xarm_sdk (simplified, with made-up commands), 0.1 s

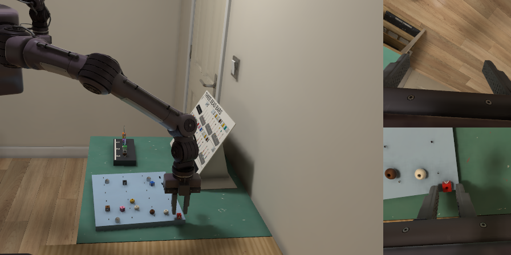R 438 -602 49, 0 0 -100, 89 -45 0, 25. L 350 372 320, 0 0 -100, 0 100 0, 110. Base. Camera -267 -1477 764, 59 72 -36, 79 -61 8
right.set_servo_cartesian([438.0, -601.7, 48.9, -179.8, -0.1, 63.2])
right.set_gripper_position(195)
left.set_servo_cartesian([350.4, 372.4, 320.3, -180.0, -0.1, -180.0])
left.set_gripper_position(850)
base.move(0.0, 0.0, 0.0)

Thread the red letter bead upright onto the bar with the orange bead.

right.set_servo_cartesian([437.4, -600.9, 38.7, -179.8, 0.0, 64.6])
left.set_servo_cartesian([350.3, 372.2, 320.3, -179.9, -0.1, -180.0])
base.move(-0.1, -0.2, 0.0)
